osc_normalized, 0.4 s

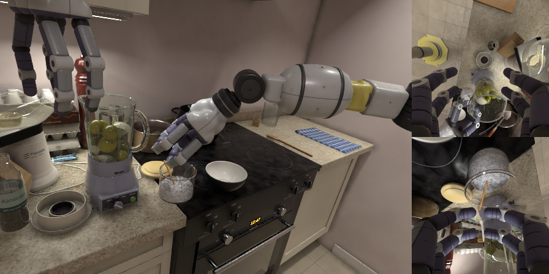R 927 30 133, 40 55 -73, -80 59 0, 17, tips 29 -22 211, 29 21 210, -29 21 210, -29 -21 211. L 877 301 340, 0 0 -100, 94 33 0, 124, tips 29 75 235, 29 -75 235, -29 -75 235, -29 75 235. Camera 278 328 491, 76 -53 -37, -53 -84 13

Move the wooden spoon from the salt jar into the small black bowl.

[0.057, 0.070, -0.091, 0.000, 0.000, 0.000, 0.83, 0.000, 0.000, 0.000, 0.000, 0.000, 0.000, 0.000, 0.000, 0.000, 0.000, 0.000, 0.000, 0.000, 0.004, 0.000, 0.000, 0.000, 0.000, -0.24, 0.000, 0.000, 0.000, 0.000, 0.000, 0.000, 0.000, 0.000, 0.000, 0.000, 0.000, 0.000]
